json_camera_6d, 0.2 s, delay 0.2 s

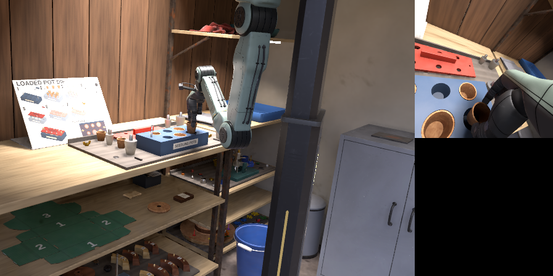R -71 -74 1848, -8 96 25, -21 -26 94, 27, tips 19 23 149, 20 87 149, 8 52 85, -13 49 75. Base. Camera 528, 8 -96 -25
{"arm": {"position": [-0.071, -0.074, 1.848], "rotation": [-0.975, -0.020, -0.219, -0.206, -0.264, 0.942], "gripper": 0.027, "thumb": [0.019, 0.023, 0.149], "index": [0.020, 0.087, 0.149], "middle": [0.008, 0.052, 0.085], "ring": [-0.013, 0.049, 0.075]}, "base": [0.000, 0.000, 0.000]}

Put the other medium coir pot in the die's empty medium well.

{"arm": {"position": [-0.073, -0.047, 1.855], "rotation": [-0.976, -0.021, -0.219, -0.206, -0.265, 0.942], "gripper": 0.024, "thumb": [0.019, 0.025, 0.149], "index": [0.020, 0.085, 0.149], "middle": [0.008, 0.052, 0.086], "ring": [-0.013, 0.049, 0.075]}, "base": [0.000, 0.000, -0.001]}
